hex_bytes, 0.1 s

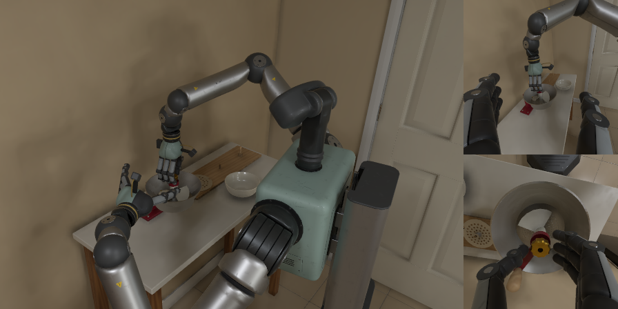R -181 792 1235, 0 100 0, -38 0 -93, 40, tips 0 -29 144, 23 28 146, 0 28 146, -23 27 146. L -202 632 944, 18 7 98, 96 21 -19, 126, tips 0 76 145, 23 -74 147, 0 -74 147, -23 -74 147. Base. Camera 1010, 2 49 87, 100 -4 0

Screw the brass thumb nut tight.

8077FF8037FD80255FAE68008008008008008008008008008008008007FF7FE805800800800000800800800800800800800800800800800800800800800
